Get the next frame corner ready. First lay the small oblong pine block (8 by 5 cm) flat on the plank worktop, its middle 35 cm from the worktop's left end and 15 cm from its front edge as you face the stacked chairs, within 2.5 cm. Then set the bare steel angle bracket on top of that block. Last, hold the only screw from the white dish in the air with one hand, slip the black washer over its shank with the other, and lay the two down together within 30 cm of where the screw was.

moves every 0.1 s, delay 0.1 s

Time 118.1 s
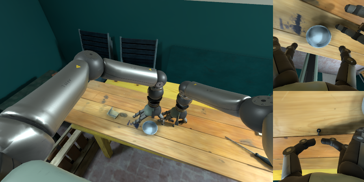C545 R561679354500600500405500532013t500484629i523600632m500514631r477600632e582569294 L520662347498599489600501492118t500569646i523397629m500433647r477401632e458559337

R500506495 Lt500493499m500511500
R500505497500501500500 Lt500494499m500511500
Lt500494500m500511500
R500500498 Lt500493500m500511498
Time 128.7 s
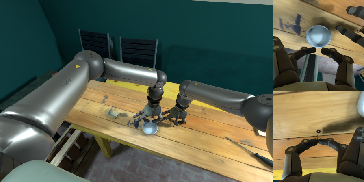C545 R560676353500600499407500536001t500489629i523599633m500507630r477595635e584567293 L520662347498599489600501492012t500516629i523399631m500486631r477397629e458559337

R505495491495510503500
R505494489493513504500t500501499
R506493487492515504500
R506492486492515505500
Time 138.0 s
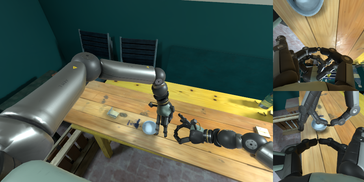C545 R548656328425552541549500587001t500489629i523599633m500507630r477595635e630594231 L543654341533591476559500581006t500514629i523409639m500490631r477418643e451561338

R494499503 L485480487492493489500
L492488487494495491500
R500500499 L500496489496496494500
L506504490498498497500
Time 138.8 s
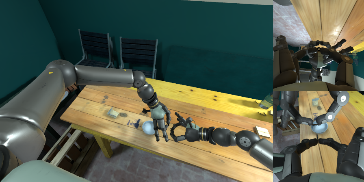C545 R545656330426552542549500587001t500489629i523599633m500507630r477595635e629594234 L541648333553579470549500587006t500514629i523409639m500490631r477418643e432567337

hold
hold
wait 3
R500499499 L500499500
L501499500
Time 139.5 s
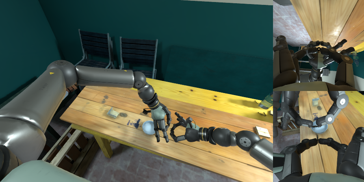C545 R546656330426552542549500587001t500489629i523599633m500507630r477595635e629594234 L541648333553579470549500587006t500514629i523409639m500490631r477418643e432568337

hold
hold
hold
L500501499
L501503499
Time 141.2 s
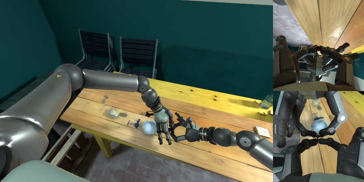C545 R546656330426552542549500587001t500489629i523599633m500507630r477595635e629594234 L545654332553579470549500587006t500514629i523409639m500490631r477418643e437571337

L499499499
hold
Lm500503498
Lt500499499m500501499
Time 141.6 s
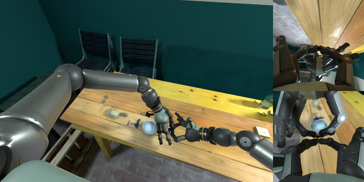C545 R546656330426552542549500587001t500489629i523599633m500507630r477595635e629594234 L545654332553579470549500587006t500514629i523409639m500490631r477418643e437571337

Lt500501500m500499500
hold
Lt500502500m500499500
Lt500504500i500495496m500496500r500492495
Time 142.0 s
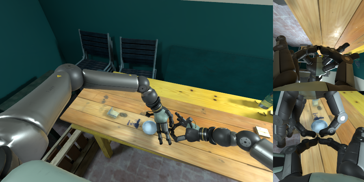C545 R546656330426552542549500587001t500489629i523599633m500507630r477595635e629594234 L545654332553579470549500587008t500514629i523409639m500489631r477418643e437571337

Li500493495m500495500r500488493
Li500493494r500488493
Li500493494r500490494
Li500494495r500491494
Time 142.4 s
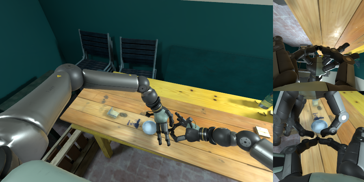C545 R546656330426552542549500587001t500489629i523599633m500507630r477595635e629594234 L545654332553579470549500587016t500517629i523402633m500484631r477404635e437571337

Lr500493495
L498498500
L496495501
L493492503
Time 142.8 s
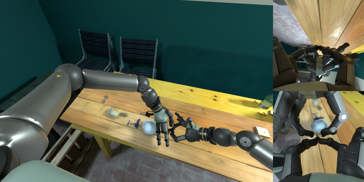C545 R546656330426552542549500587001t500489629i523599633m500507630r477595635e629594234 L544653332553579470549500587016t500518629i523397629m500484631r477399630e437571337

L488490505r500499499
L480490510
L471491515
R499501500500500498500 L464493518
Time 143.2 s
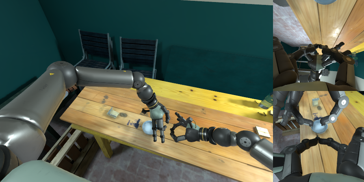C545 R546656330425552542549500587001t500489629i523599633m500507630r477595635e629594234 L538649336553579470549500587016t500518629i523398629m500484631r477398629e432568337

R499504501499501495500 L459494522
R499508502497501491500 L460495521e475489495
R500512503495501488500 L464496518e481490497
R500515505494502485500 L474497513
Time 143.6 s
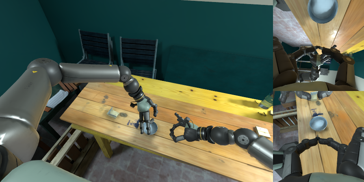C545 R546659331433562540550498587001t500489629i523599633m500507630r477595635e628594238 L520647346553579470549500587016t500518629i523398629m500484631r477398629e418563334

R501517506494502483500 L485499508
R501518505494502482500 L493499503
R501518505494502482500
R499517505494502482500
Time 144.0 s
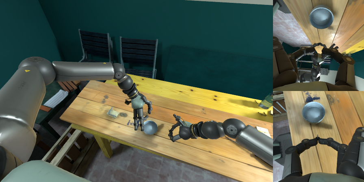C545 R547668334453581535552493585001t500489629i523599633m500507630r477595635e624593249 L516646348553579470549500587016t500518629i523398629m500484631r477398629e415562333

R499517505494503482500
R499518505494503483500e477497535
R500518505494502484500
R501515504495501486500
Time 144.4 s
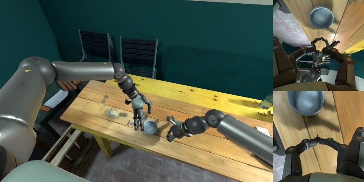C545 R548677337476593529552487584001t500489629i523599633m500507630r477595635e615593262 L516647348553579470549500587016t500518629i523398629m500484631r477398629e415562333

R500514501497501490500
R500510500499501494500
R500508499
R500505499
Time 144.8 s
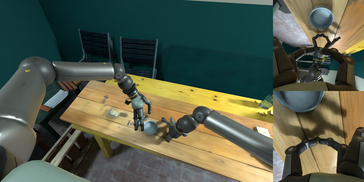C545 R548681337486595526552485584001t500489629i523599633m500507630r477595635e610594267 L516647348553579470549500587016t500518629i523398629m500484631r477398629e416562333

R501503499
R500501499500500500500
R500500499
hold
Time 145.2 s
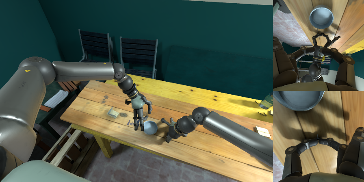C545 R548683337486595526552485584001t500489629i523599633m500507630r477595635e609595267 L516647348553579470549500587016t500518629i523398629m500484631r477398629e415562333

hold
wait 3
L501500499
hold
hold
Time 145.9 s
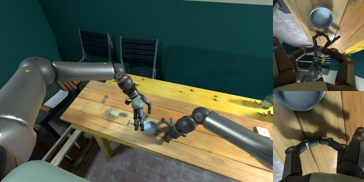C545 R548683337486595526552485584001t500489629i523599633m500507630r477595635e609595267 L516647348553579470549500587016t500518629i523398629m500484631r477398629e416562334

hold
Rm500499500
Rt500500499m500499500
Rt500499500m500501500
hold
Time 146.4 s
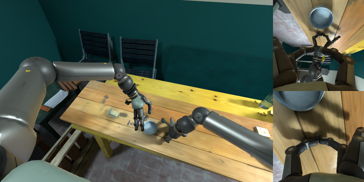C545 R548683337486595526552485584001t500489628i523599633m500508631r477595635e609595267 L516647348553579470549500587016t500518629i523398629m500484631r477398629e416562334

Rt500498501m500502500
Rt500497501m500502500
Rt500493501m500506500
Rt500490501i500502498m500507500r500504497
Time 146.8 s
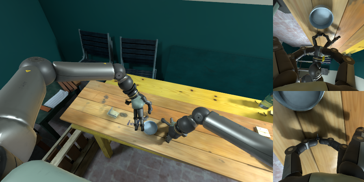C545 R548683337486595526552485584004t500488628i523599633m500509631r477595635e609595267 L516647348553579470549500587016t500518629i523398629m500484631r477398629e416562333

Rt500490501i500503497m500506500r500506496
Rt500491502r500506496
Rt500493502i500504496r500504497
Rt500494502
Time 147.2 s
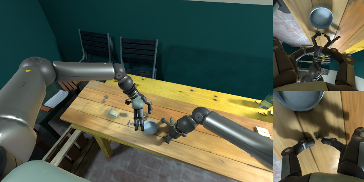C545 R548683337486595526552485584018t500480628i523598633m500516631r477601630e609595267 L516647348553579470549500587016t500518629i523398629m500484631r477398629e416562334

R500500499i500503498
R500498499
R501495498t500498502i500504496
R502489497500500500500
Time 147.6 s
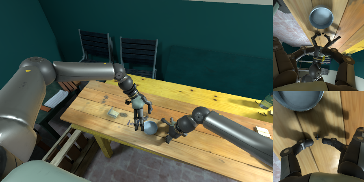C545 R548682337486596526552485584022t500476629i523600631m500516631r477602630e609594267 L516647348553579470549500587016t500518629i523398629m500484631r477398629e416562333

R506482496t500504500
R510475494t500506500
R512471493t500505499
R513470492
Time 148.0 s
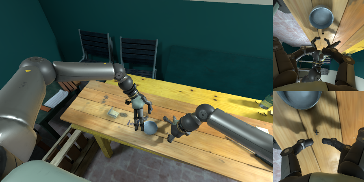C545 R551675336486596526552485584020t500478630i523602629m500516631r477602630e613592266 L516647348553579470549500587016t500518629i523398629m500484631r477398629e416562333

R511475493e511485497
R508483495
R505490497
hold
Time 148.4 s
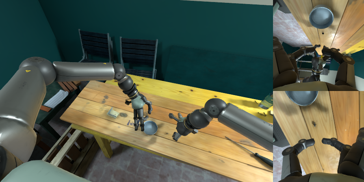C545 R556665333486595526552485584018t500481629i523602629m500516631r477602630e618586264 L516647348553579470549500587016t500518629i523398629m500484631r477398629e416563334

hold
hold
hold
hold
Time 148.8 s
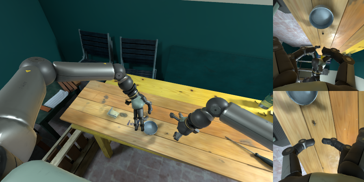C545 R556664333486596526552485584017t500481629i523602629m500516631r477602630e618586264 L516647348553579470549500587016t500518629i523398629m500484631r477398629e416563333

hold
hold
hold
hold
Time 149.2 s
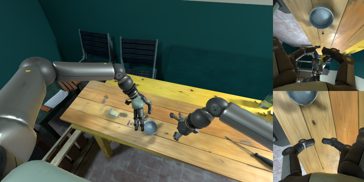C545 R556664333486596526552485584017t500481629i523602629m500516631r477602630e618586264 L516647348553579470549500587016t500518629i523398629m500484631r477398629e416563334

hold
hold
hold
hold
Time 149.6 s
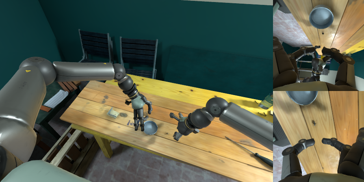C545 R556664333486596526552485584017t500481629i523602629m500516631r477602630e618586264 L516647348553579470549500587016t500518629i523398629m500484631r477398629e416563334

done
